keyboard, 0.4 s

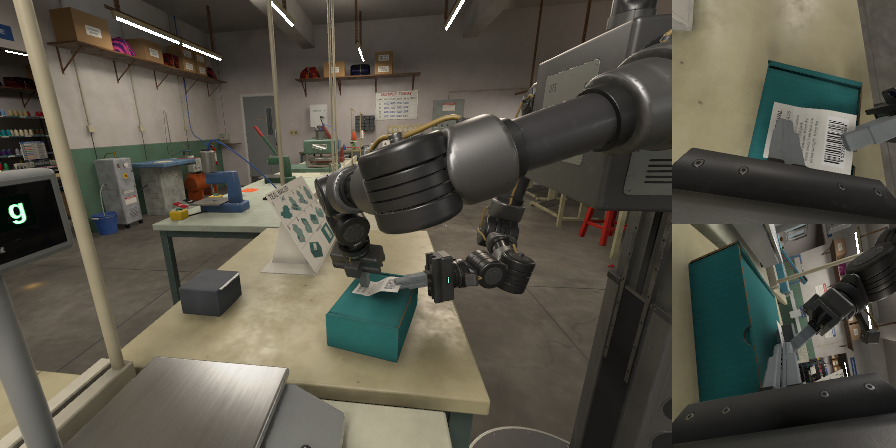R 140 351 687, -99 9 -12, -10 -99 3, 0. L 60 359 717, 20 86 46, 92 0 -40, 0. Base. Camera 454, -1 28 96, 100 3 0

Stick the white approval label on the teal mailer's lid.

R> r3 z16 L> f1
